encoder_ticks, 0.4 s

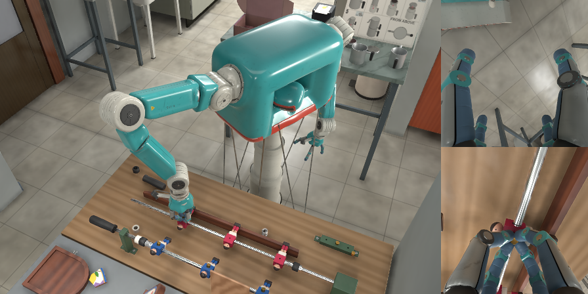R joints -2 110 -69 135 -142 29 155, 101 -485 890, 0 0 -100, 3 100 0, 6, tips 0 -10 122, 9 0 123, 0 10 122, -10 0 122. L joints -27 35 -44 77 -155 50 -116, -69 358 588, -33 0 -94, -75 -61 27, 126, tips 0 73 123, 73 0 123, 0 -73 123, -73 0 123. Torso joints 568. Base. Camera 841 -854 2032, -58 42 -70, 60 80 -1
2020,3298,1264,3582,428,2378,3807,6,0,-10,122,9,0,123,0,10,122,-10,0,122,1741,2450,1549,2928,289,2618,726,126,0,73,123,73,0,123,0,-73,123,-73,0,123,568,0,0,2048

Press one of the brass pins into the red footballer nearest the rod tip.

2020,3298,1264,3581,428,2377,3807,12,0,-14,123,13,0,123,0,13,123,-14,0,123,1742,2450,1549,2927,289,2617,726,126,0,73,123,73,0,123,0,-73,123,-73,0,123,569,0,0,2048
